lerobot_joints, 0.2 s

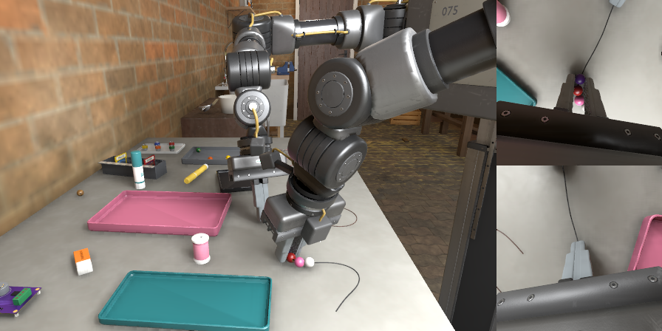R joints 89 23 -106 94 -55 2 79, 545 -87 17, 5 32 -95, 99 -14 0, 0. L joints 93 16 -117 87 -41 10 78, 564 46 17, 2 -39 -92, -100 -6 0, 15. Torso joints 706. Base. Camera 808 463 331, -37 -87 -33, -92 40 -2
{"right_j1.pos": 88.9, "right_j2.pos": 22.8, "right_j3.pos": -106.4, "right_j4.pos": 93.8, "right_j5.pos": -54.6, "right_j6.pos": 1.6, "right_j7.pos": 78.6, "right_grip.pos": 0, "left_j1.pos": 93.3, "left_j2.pos": 16.2, "left_j3.pos": -116.9, "left_j4.pos": 87.3, "left_j5.pos": -41.5, "left_j6.pos": 10.0, "left_j7.pos": 77.8, "left_grip.pos": 14, "t1.pos": 706.2, "forward.pos": 0.0, "left.pos": 0.0, "turn_left.pos": 0.0}

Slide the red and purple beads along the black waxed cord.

{"right_j1.pos": 88.9, "right_j2.pos": 22.8, "right_j3.pos": -106.4, "right_j4.pos": 93.8, "right_j5.pos": -54.6, "right_j6.pos": 1.6, "right_j7.pos": 78.6, "right_grip.pos": 0, "left_j1.pos": 93.3, "left_j2.pos": 16.2, "left_j3.pos": -116.9, "left_j4.pos": 87.3, "left_j5.pos": -41.5, "left_j6.pos": 10.0, "left_j7.pos": 77.9, "left_grip.pos": 25, "t1.pos": 706.2, "forward.pos": 0.0, "left.pos": 0.0, "turn_left.pos": 0.0}
